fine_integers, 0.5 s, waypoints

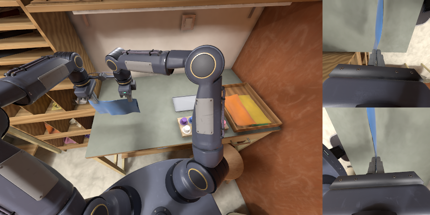R 485 -12 204, 1 0 -100, 96 -27 1, 2. L 533 159 204, 0 0 -100, -96 27 0, 2. Base. Camera 43 -25 674, 57 -21 -80, -34 -94 0
48541,-1250,20399,25015,18923,198,215,53343,15930,20382,-18919,25046,0,216,0,0,0

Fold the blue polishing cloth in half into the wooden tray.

46115,-2069,21399,25135,18847,118,38,51292,14973,21582,-18824,25132,14,31,-1,1,0
